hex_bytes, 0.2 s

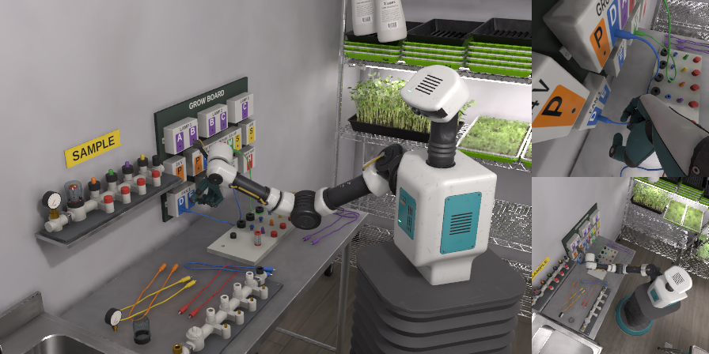R -228 824 1648, -63 76 -14, 40 48 78, 12, tips 18 27 106, 18 66 108, 7 44 74, -10 41 66, -21 39 59. Base. Camera 975, 0 40 92, 100 0 0

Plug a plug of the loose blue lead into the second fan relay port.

77B7DD79B804702623DE1800800800800800800800800800800800800800800800800800800
